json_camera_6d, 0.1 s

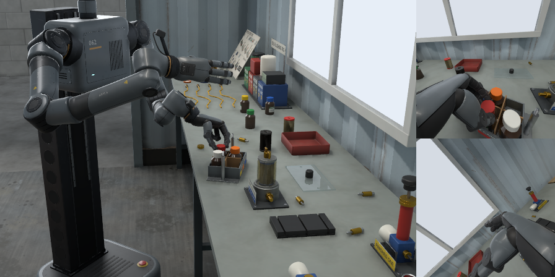R 11 -215 1502, 45 -8 89, 88 22 -42, 96, tips 17 -13 122, 29 106 123, 6 107 125, -18 107 121. L 45 25 1761, 32 94 -14, -84 22 -49, 24, tips 17 -23 124, 25 -64 125, 6 -63 125, -14 -43 56. Base. Camera 692, 0 -94 -33
{"right": {"position": [0.011, -0.215, 1.502], "rotation": [0.161, -0.973, -0.167, 0.880, 0.218, -0.422], "gripper": 0.096, "thumb": [0.017, -0.013, 0.122], "index": [0.029, 0.106, 0.123], "middle": [0.006, 0.107, 0.125], "ring": [-0.018, 0.107, 0.121]}, "left": {"position": [0.045, 0.025, 1.761], "rotation": [0.432, -0.278, -0.858, -0.842, 0.217, -0.494], "gripper": 0.024, "thumb": [0.017, -0.023, 0.124], "index": [0.025, -0.064, 0.125], "middle": [0.006, -0.063, 0.125], "ring": [-0.014, -0.043, 0.056]}, "base": [0.000, 0.000, 0.000]}

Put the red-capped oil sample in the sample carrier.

{"right": {"position": [0.011, -0.215, 1.502], "rotation": [0.161, -0.973, -0.167, 0.880, 0.218, -0.422], "gripper": 0.096, "thumb": [0.017, -0.013, 0.122], "index": [0.029, 0.106, 0.124], "middle": [0.006, 0.107, 0.125], "ring": [-0.018, 0.107, 0.121]}, "left": {"position": [0.044, 0.030, 1.762], "rotation": [0.431, -0.277, -0.859, -0.842, 0.217, -0.493], "gripper": 0.010, "thumb": [0.020, -0.050, 0.116], "index": [0.024, -0.051, 0.121], "middle": [0.006, -0.048, 0.118], "ring": [-0.014, -0.043, 0.056]}, "base": [0.000, 0.000, 0.000]}
